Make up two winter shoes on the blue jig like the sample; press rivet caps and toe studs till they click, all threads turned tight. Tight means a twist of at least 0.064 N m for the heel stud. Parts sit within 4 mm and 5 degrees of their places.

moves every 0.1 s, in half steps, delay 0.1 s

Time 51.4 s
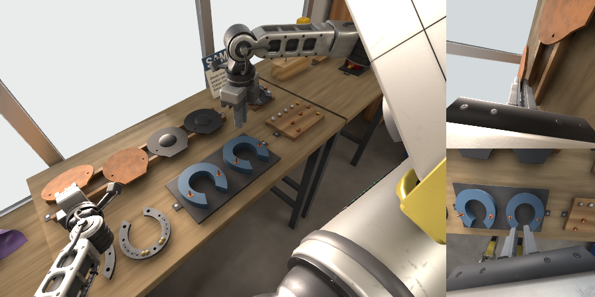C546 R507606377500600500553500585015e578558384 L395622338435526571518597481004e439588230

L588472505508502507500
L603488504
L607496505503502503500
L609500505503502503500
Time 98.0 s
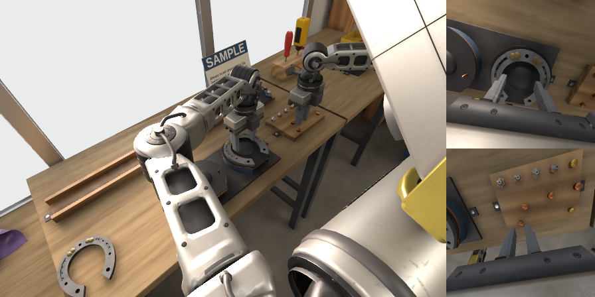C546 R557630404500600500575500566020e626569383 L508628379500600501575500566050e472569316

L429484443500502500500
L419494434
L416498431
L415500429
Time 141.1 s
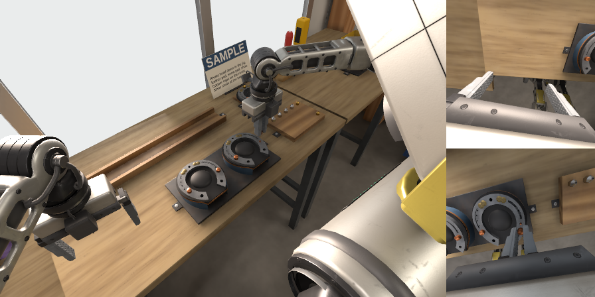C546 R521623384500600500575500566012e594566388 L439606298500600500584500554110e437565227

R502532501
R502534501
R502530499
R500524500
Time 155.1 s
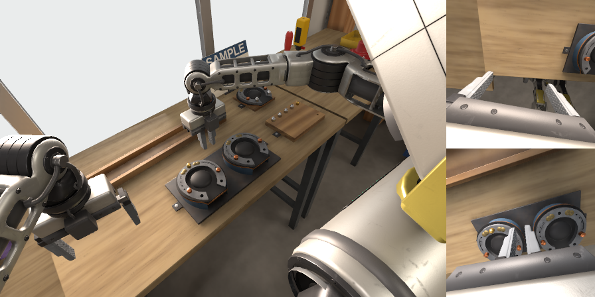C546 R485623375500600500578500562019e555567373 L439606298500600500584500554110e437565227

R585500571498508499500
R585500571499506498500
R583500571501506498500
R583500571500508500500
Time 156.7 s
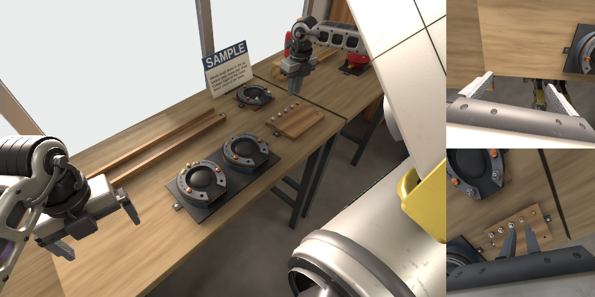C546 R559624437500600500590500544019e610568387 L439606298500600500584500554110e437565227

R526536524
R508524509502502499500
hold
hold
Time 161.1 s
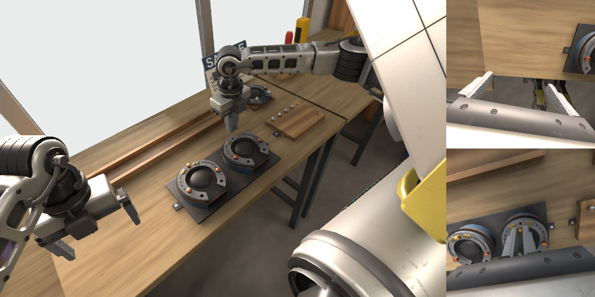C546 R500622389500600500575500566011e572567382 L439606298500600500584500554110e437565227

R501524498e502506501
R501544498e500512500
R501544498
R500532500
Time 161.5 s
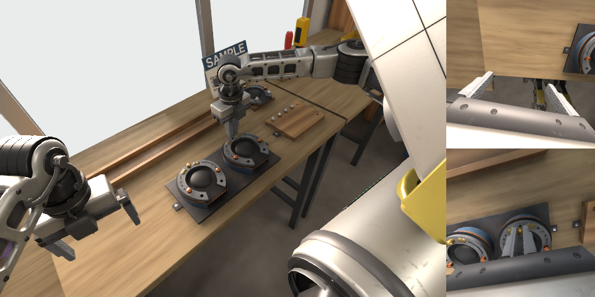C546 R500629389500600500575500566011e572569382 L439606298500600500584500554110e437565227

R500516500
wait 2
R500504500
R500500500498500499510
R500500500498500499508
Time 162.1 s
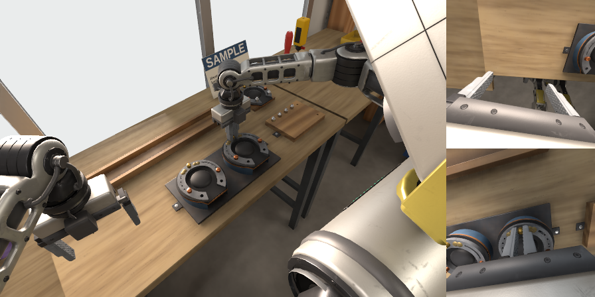C546 R500631389500600500575500566011e572570382 L439606298500600500584500554110e437565227

R500500500500500500500
hold
R500498500
R500488500
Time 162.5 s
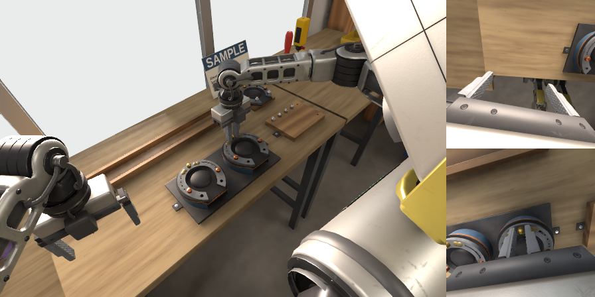C546 R500631389500600500575500566019e572570382 L439606298500600500584500554110e437565227

R500478500
R500482500
hold
hold
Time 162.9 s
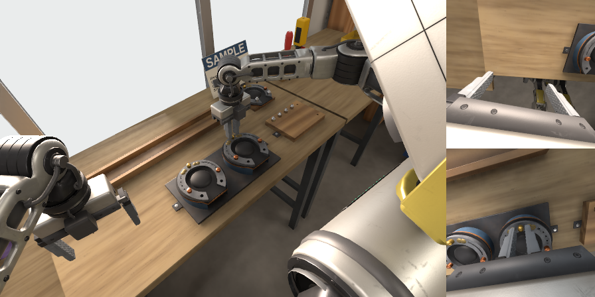C546 R500628389500600500575500566019e572569382 L439606298500600500584500554110e437565227

R500500500500500500481
hold
hold
hold
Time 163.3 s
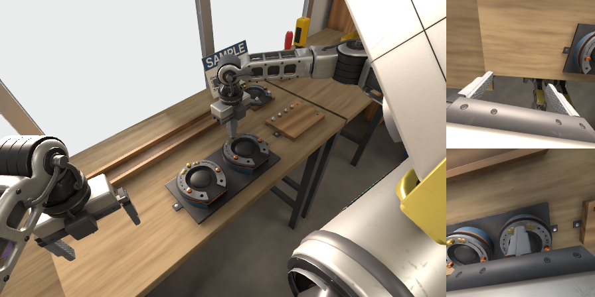C546 R500628389500600500575500566000e572569382 L439606298500600500584500554110e437565227

hold
R500506500
R500514500
R500520500
R500524500
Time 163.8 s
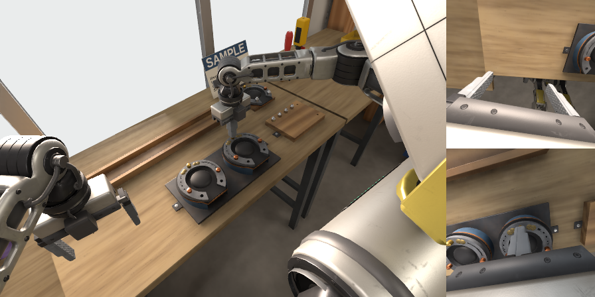C546 R500629389500600500575500566000e572569382 L439606298500600500584500554110e437565227

R500532500
R500538500
R502540501
hold
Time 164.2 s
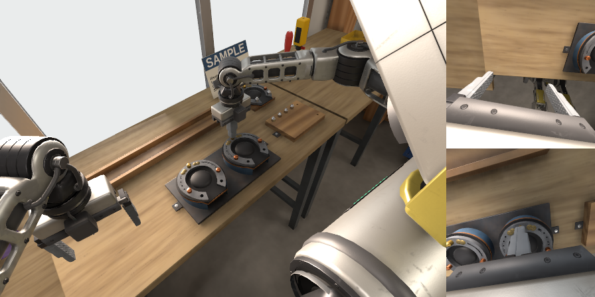C546 R500629389499600501575500566000e572570382 L439606297500600500584500554110e437565227

hold
R502536501
R502516501
R504494501
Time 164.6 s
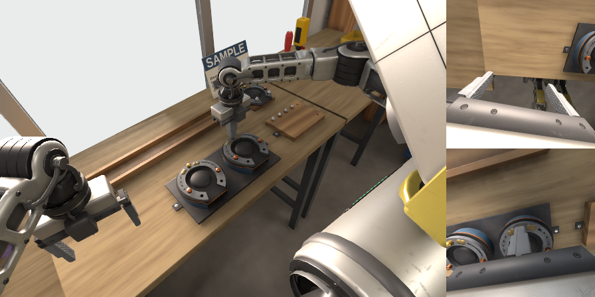C546 R500629389499600500575500566000e572570382 L439606297500600500584500554110e437565227

R508476507
R517462513500500500522
R539470530
R562484552
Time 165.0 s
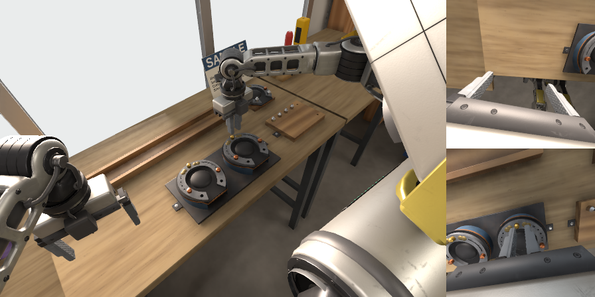C546 R503624391500600500575500566022e574567383 L439606298500600500584500554110e437565227

R575494562
R581498564
R581500564
R579504563
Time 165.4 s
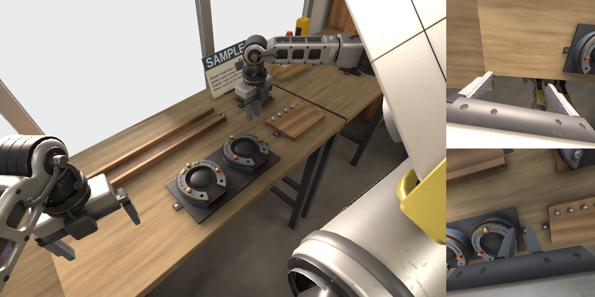C546 R520622405500600500575500566022e588566387 L439606298500600500584500554110e437565227

R575512562500502500500
R571522557
R549530540
R523534519
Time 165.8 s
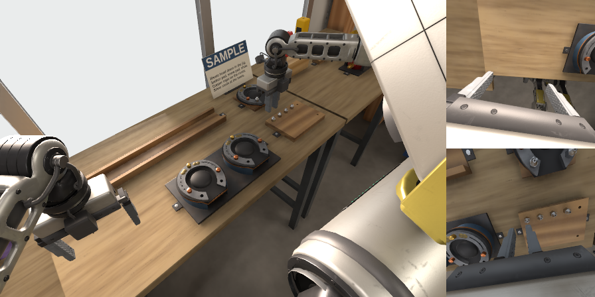C546 R536626417500600500576501565022e601568388 L439606298500600500584500554110e437565227

R508522507
hold
R500502500
hold
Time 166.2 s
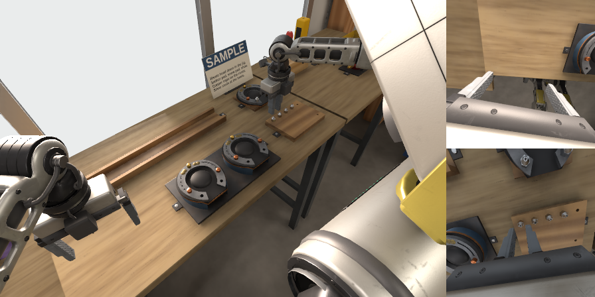C546 R538629419500600500576500565022e603570388 L439606298500600500584500554110e437565227

hold
hold
R501522498
R502544501
R502548501
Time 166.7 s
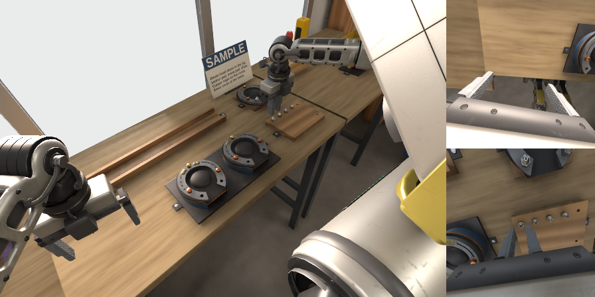C546 R538631419500600500576500565022e602571388 L439606298500600500584500554110e437565227

R500536500
R498518499
R500506500
hold
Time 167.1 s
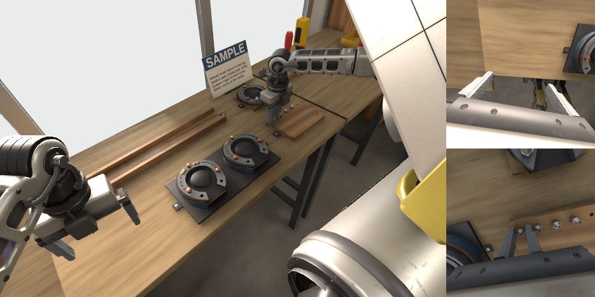C546 R538639419500600500576500565022e602574387 L439606298500600500584500554110e437565227

R500500500500500500478
hold
hold
hold
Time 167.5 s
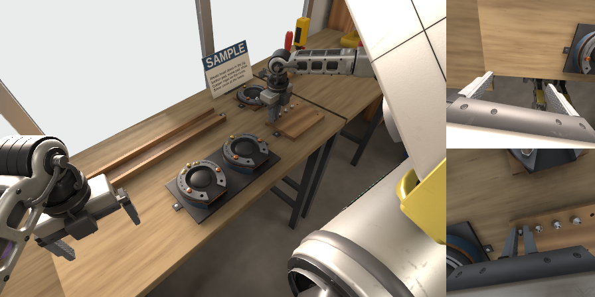C546 R538639419500600500576500565013e602574387 L439606298500600500584500554110e437565227

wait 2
R500474500
R497446495
R485430479
R472430460
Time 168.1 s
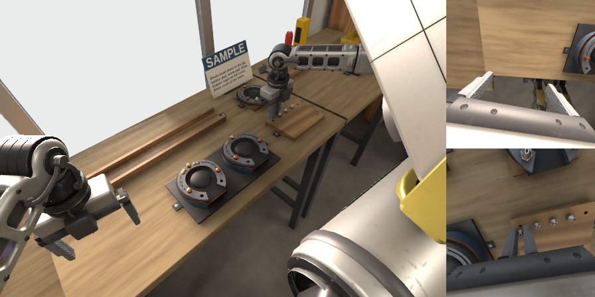C546 R537634418500600500576500565013e602572388 L439606298500600500584500554110e437565227

R458450439
R446474423e469480499
R442492416
R440498415
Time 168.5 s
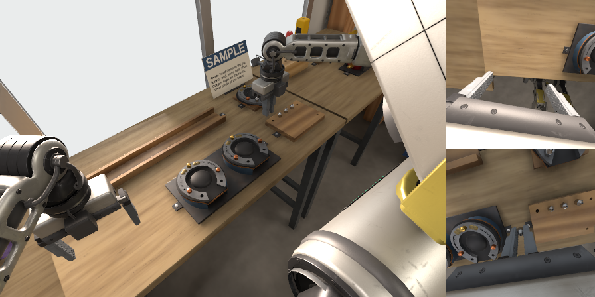C546 R529623406500600500576500565013e598567388 L439606298500600500584500554110e437565227

R440502415
R440500415
R440500415
R442500416
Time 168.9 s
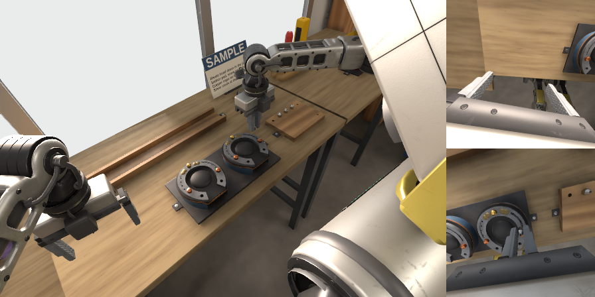C546 R515622387500600500576500565013e587566387 L439606298500600500584500554110e437565227

R442500416
R440500415
R440500415
R442500416
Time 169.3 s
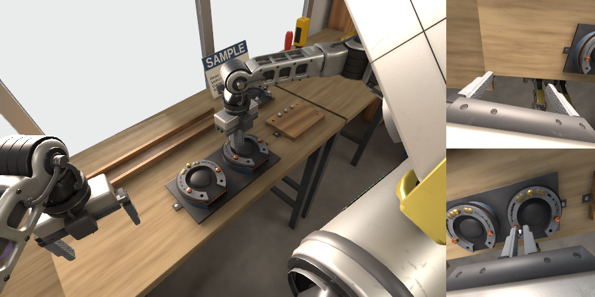C546 R502622369500600500576500565013e573566383 L439606298500600500584500554110e437565227

R441500418
R441500418499498502500
R443500418
R446500423
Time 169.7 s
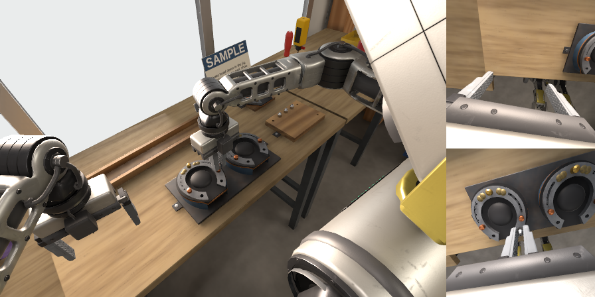C546 R489622350500600500576500566013e557566374 L439606298500600500584500554110e437565227

R458500439500500500500
R471500458
R485500481
R495500494
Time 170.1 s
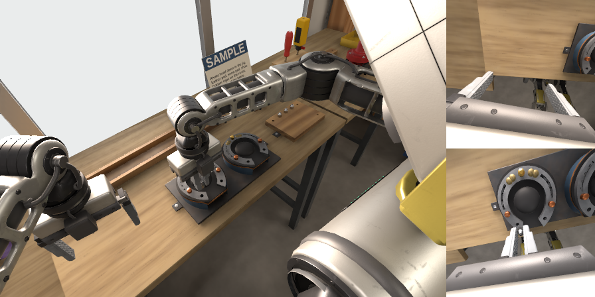C546 R479623337500600500575500566013e546567365 L439606298500600500584500554110e437565227

hold
hold
R500518500
R500538500
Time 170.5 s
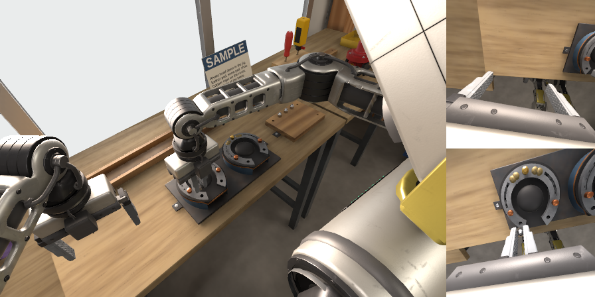C546 R479623336500600500575500566013e545567364 L439606298500600500584500554110e437565227

R500538500
R500528500
R500514500
hold
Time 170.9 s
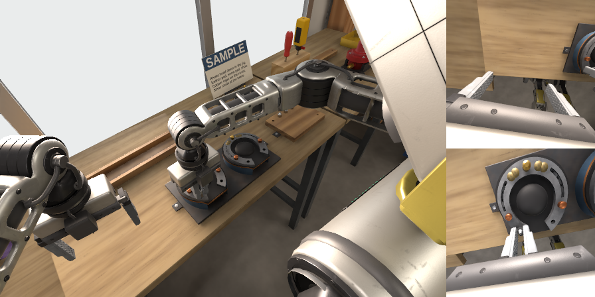C546 R479630336500600500575500566013e545570364 L439606298500600500584500554110e437565227

hold
R500502500500542500500
R500502500500586500500
R500502500500602500500
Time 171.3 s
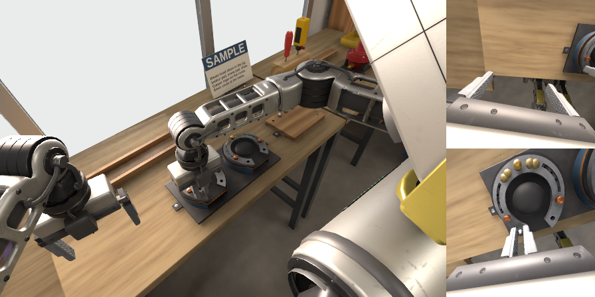C546 R479630336500600500588500548013e545570364 L439606298500600500584500554110e437565227

R500502500500604500500
R500502500500604500500
R500502500500604500500
R500502500500604500500
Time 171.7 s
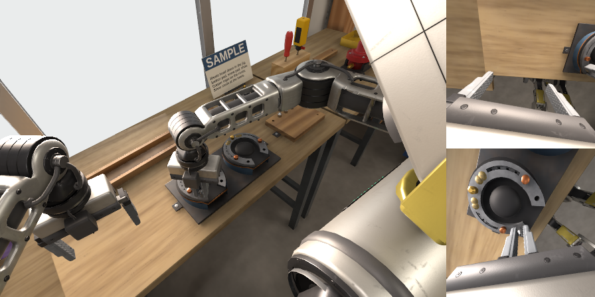C546 R479630336500600500596500473013e545570364 L439606298500600500584500554110e437565227

R500502500500606500500
R500502500500606500500
R500502500500604500500
R500502500500602500500
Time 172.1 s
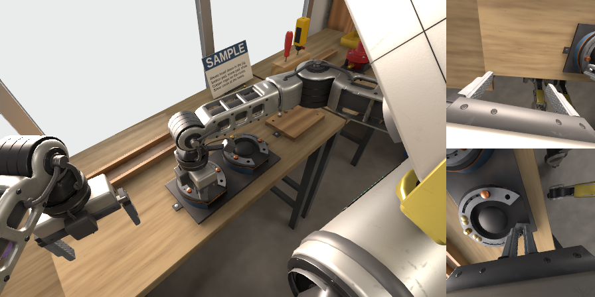C546 R479630336500600500549500413013e545570364 L439606298500600500584500554110e437565227

R500502500500602500500
R500502500500602500500
R500502500500604500500
R500502500500604500500
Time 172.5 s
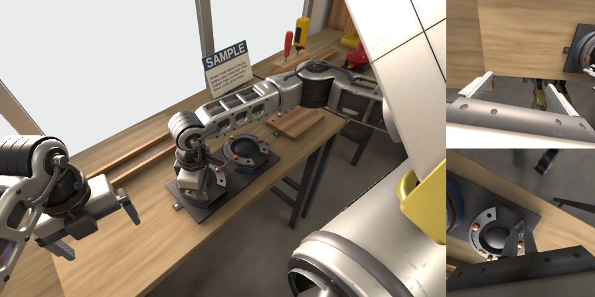C546 R479630336500600500474500403013e545570364 L439606298500600500584500554110e437565227

R500502500500602500500
R500502500500602500500
R500502500500604500500
R500502500500604500500
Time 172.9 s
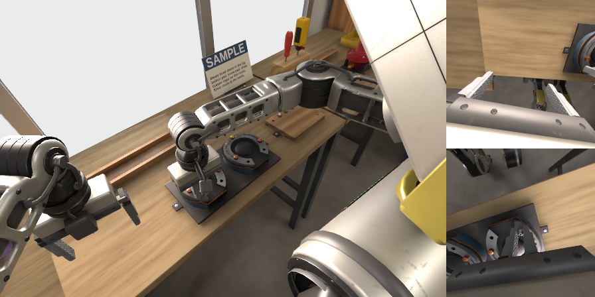C546 R479630336500600500414500450013e545570364 L439606298500600500584500554110e437565227

R500502500500602500500
R500502500500602500500
R500502500500602500500
R500502500500604500500
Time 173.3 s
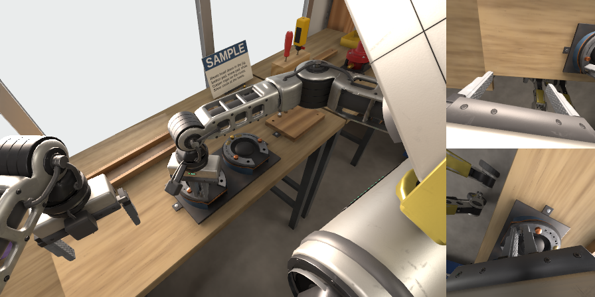C546 R479630336500600500403500525013e545570364 L439606298500600500584500554110e437565227

R500502500500596500500
R500502500500560500500
hold
hold
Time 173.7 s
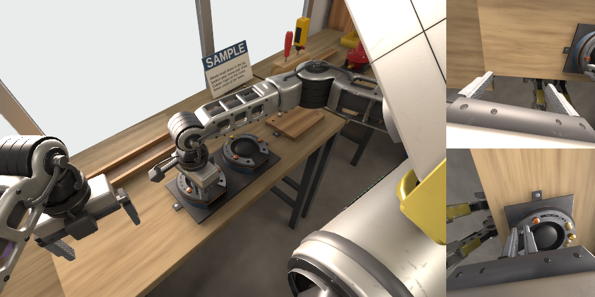C546 R479630336500600500431500572013e545571364 L439606298500600500584500554110e437565227

R500502500500500500500
hold
R500502500500500500510
R500500500500498500509
R500498500500492500500
R500498500500454500500
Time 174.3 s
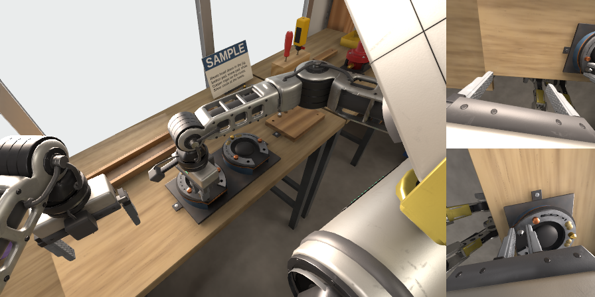C546 R479630336500600500431500573022e545571364 L439606298500600500584500554110e437565227

R500500500500414500500
R500500500500398500500
R500500500500394500500
R500500500500394500500
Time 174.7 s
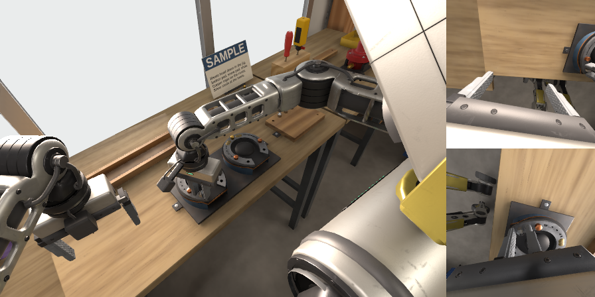C546 R479630336500600500404500528022e545570364 L439606298500600500584500554110e437565227

R499500502500394500500
R499500502500394500500
R500500500500394500500
R500500500500392500500
